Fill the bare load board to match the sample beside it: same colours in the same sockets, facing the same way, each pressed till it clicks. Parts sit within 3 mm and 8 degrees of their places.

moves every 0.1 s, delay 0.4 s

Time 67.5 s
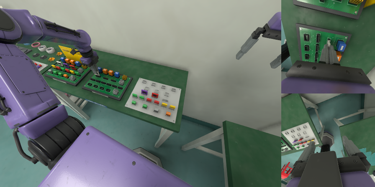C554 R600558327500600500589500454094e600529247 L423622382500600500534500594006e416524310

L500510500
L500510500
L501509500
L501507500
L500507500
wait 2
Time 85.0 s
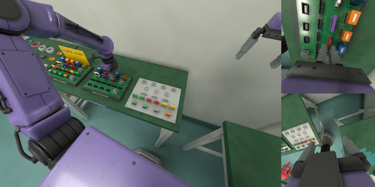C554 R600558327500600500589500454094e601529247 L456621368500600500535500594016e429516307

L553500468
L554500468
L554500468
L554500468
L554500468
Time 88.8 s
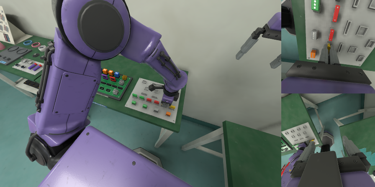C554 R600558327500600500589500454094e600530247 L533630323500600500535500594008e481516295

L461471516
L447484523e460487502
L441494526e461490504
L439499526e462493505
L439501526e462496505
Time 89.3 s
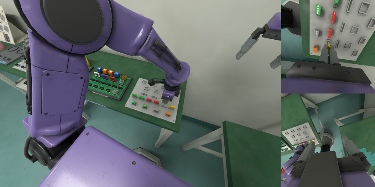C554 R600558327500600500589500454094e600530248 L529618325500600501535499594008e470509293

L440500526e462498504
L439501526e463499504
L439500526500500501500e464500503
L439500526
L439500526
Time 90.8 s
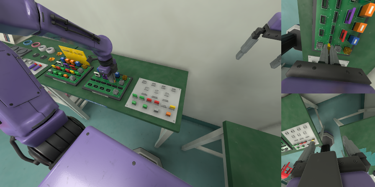C554 R600558327500600500589500454094e601529247 L451616358501600500535500594008e427509296

L446506524e509510520
L459513518e504512520
L473519512e499512518
L487520506e496510513
L494516502e498507509
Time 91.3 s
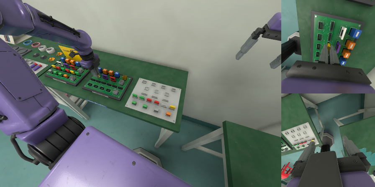C554 R600558327500600500589500454094e601530247 L425616369501600500535500594008e426513302

L499510500
hold
hold
hold
L500503500
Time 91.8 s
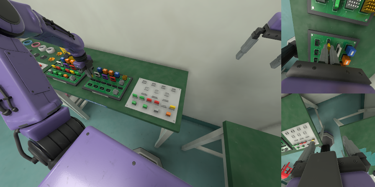C554 R600558327500600500589500454094e601529247 L416623373500600500535500594008e425517307

L500507500
L500512500
L500514500
L500515500
L500514500
L500513500
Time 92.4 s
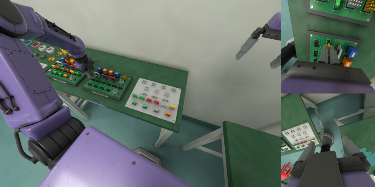C554 R600558327500600500589500454094e601529247 L416626373500600500535500594008e425518309

hold
hold
L500506500
L500501500499500500510
L500499500
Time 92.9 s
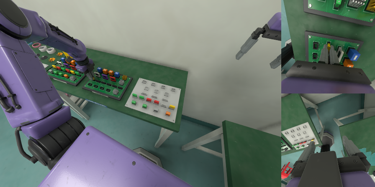C554 R600558327500600501589500454094e600530249 L415628374500600501535499594008e424520311

hold
hold
L501496498
L503489498
L509480496
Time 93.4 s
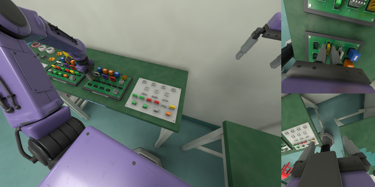C554 R600558327500600500589500454094e601529247 L416628373500600500535500594018e425519309

L522477491
L536481483499500500505
L548489478
L555495476
L558499475500500499500
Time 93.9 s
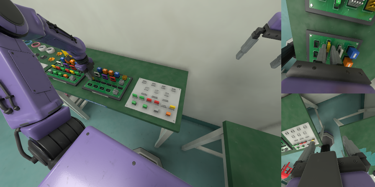C554 R600558327500600500589500454094e601529247 L419623372500600501535500594018e427516306

L558500474
L558500473e531489486
L558500474
L559500474
L559500474
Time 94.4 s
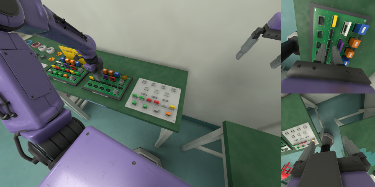C554 R600558327500600500589500454094e600529247 L439620363500600500535500594023e438509299

L559500474
L558500474
L558500474
L559500474e530500485
L559500474
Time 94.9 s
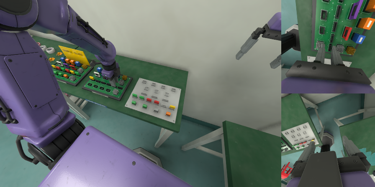C554 R600558327500600500589500454094e601530247 L467620350500600500534500594023e452505293

L559500474
L557500475
L553501477
L545505480e516506499
L536508485e513506504
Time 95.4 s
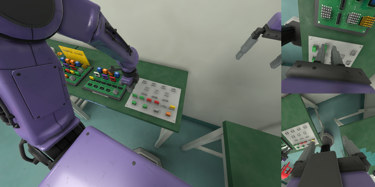C554 R600558327500600500589500454094e600529247 L490620340500600501534500594023e465506286

L521511491e507506509
L510512497e504505510
L502509499e500503509
hold
hold
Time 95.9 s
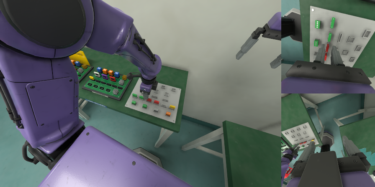C554 R600558327500600500589500454094e600529248 L511623331500600500534500594023e473508285

hold
L500508500
L501516500
L501518500
L501513501
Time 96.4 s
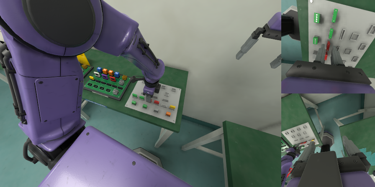C554 R600558327500600500589500454094e601529247 L511625331500600500535500594023e473509288

hold
L499502500
hold
L500500500500500500477
L500500500
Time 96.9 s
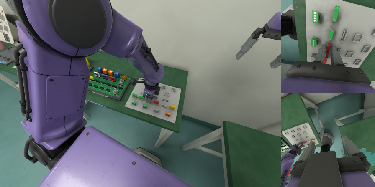C554 R600558327500600500589500454094e600529247 L512630331500600500535500594023e476511290

hold
hold
hold
hold
L500494500
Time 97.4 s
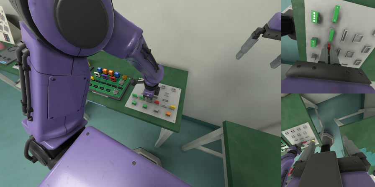C554 R600558327500600500589500454094e600529247 L512631331500600500535500594008e476511291

L500486500
L499472501
L494463502
L478463509
L460472517
L447485524e468492502
L441494527
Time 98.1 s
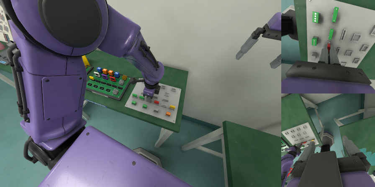C554 R600558327500600500589500454094e600529247 L511625331501600500535500594008e472508287

L439499528
L439500528
L439501527
L439501527
L439500528
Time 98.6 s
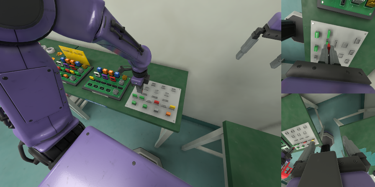C554 R600558327500600500589500454094e601529247 L490615340501600500535500594008e457504287

L439500528
L439500528e476506511
L439500528e476507512
L439500528
L439501528
